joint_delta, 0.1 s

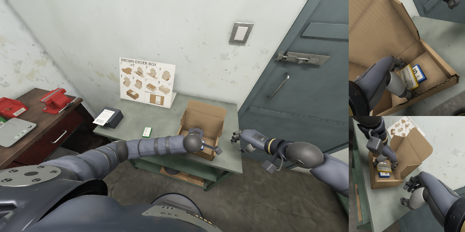R joints 36 74 -56 129 57 -38 15, 435 -200 972, 13 12 -98, 72 67 18, 24, tips 15 27 124, 21 66 125, 4 66 125, -12 67 121, -27 69 109. L joints 34 16 -69 109 2 -87 64, 457 -23 873, 5 0 -100, -99 13 -5, 86, tips 14 2 125, 21 -99 126, 4 -99 126, -13 -99 121, -28 -97 106. Torso joints 767. Base. Head 15 50. Camera 124 20 1474, 62 17 -77, 26 -97 0

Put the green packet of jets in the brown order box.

R500500500500500500500499t500500500i500500500m500500500r500500500l500500500 L501500502502502498499501t500501500i500501500m500500500r501499500l500498499 B500500500
